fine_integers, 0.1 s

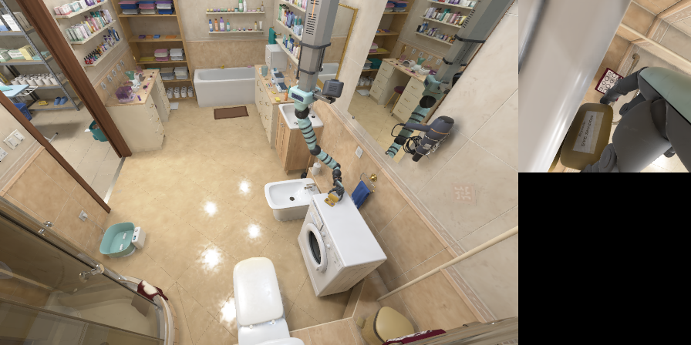R 531 -98 51, 2 -99 -16, 99 1 11, 56, tips 15 -1 125, 25 96 126, 5 44 63, -12 42 56, -28 40 51. Base. Camera 842 -1228 1356, -51 47 -72, 67 75 2
53128,-9797,5146,13630,12525,-10378,5619,1460,-122,12458,2494,9558,12594,500,4436,6258,-1166,4169,5611,-2763,3965,5132,0,0,0

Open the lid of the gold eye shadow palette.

53129,-9796,5345,13638,12520,-10368,5694,1471,-166,12456,2494,9658,12594,500,4438,6249,-1170,4113,5604,-2742,3972,5125,-13,-17,-2
